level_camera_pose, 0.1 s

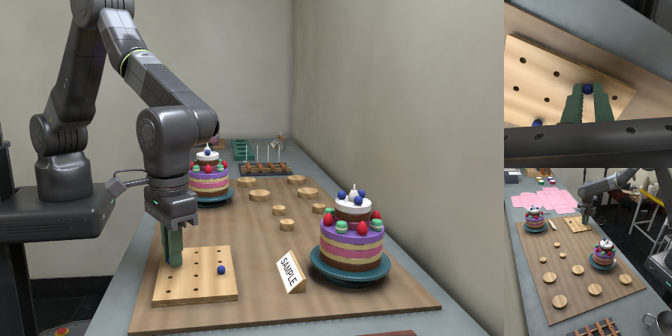R -139 322 618, 0 100 0, -61 0 80, 12. Base. Camera 357, 0 25 97, 100 0 0
R465580405500600500439500580012 B500500500

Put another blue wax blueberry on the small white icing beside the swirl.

R465579405500600500439500580009
